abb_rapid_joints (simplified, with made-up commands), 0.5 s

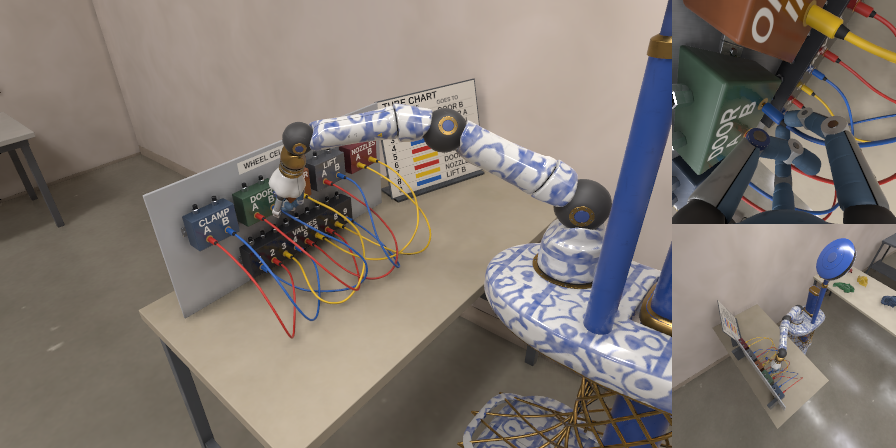R joints -21 57 40 45 126 -68 53, 678 360 228, 46 1 -89, -89 1 -46, 16, tips 0 28 101, 10 3 143, -9 3 143. Torso joints 576. Base. Camera -235 970 814, 65 -57 -51, -69 -71 -9
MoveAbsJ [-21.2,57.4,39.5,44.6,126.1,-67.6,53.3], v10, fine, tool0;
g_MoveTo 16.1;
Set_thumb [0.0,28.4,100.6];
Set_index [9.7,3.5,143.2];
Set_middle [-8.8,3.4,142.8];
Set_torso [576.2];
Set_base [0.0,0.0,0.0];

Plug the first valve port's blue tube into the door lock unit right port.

MoveAbsJ [-25.3,65.2,39.6,26.6,125.8,-72.4,44.8], v150, fine, tool0;
g_MoveTo 8.8;
Set_thumb [0.0,27.2,99.8];
Set_index [-5.6,-2.8,133.8];
Set_middle [5.9,-1.7,133.0];
Set_base [-0.1,0.0,0.0];
